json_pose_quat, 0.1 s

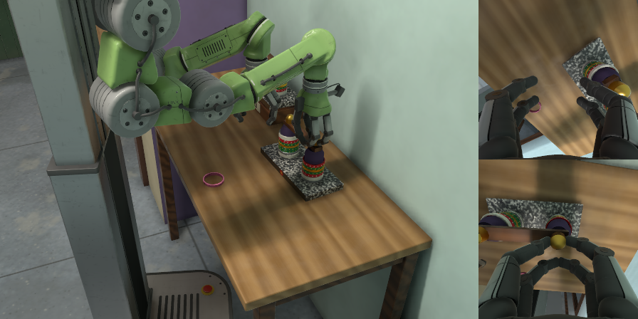R 446 16 948, 0 0 -100, 44 -90 0, 17, tips 18 -16 145, 18 17 145, -18 5 140, -18 -4 141. L 320 167 940, 0 0 -100, 95 -30 0, 65, tips 18 41 146, 18 -40 146, -18 -41 147, -18 40 147. Base. Camera 202 -999 1617, 5 82 -58, 100 -7 -2
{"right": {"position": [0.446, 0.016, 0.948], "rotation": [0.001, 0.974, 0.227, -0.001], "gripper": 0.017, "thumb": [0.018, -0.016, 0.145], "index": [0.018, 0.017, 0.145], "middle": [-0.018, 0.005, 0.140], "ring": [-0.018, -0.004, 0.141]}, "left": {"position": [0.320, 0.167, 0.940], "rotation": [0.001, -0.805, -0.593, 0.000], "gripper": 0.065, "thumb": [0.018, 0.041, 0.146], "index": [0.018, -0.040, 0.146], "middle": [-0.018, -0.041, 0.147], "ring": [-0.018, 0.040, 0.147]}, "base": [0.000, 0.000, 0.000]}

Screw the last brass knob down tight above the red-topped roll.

{"right": {"position": [0.444, 0.024, 0.949], "rotation": [0.001, 1.000, 0.002, 0.001], "gripper": 0.003, "thumb": [0.018, 0.015, 0.128], "index": [0.018, -0.026, 0.117], "middle": [-0.018, -0.024, 0.121], "ring": [-0.018, 0.025, 0.121]}, "left": {"gripper": 0.066, "index": [0.018, -0.041, 0.146], "middle": [-0.018, -0.040, 0.147], "ring": [-0.018, 0.040, 0.146]}}
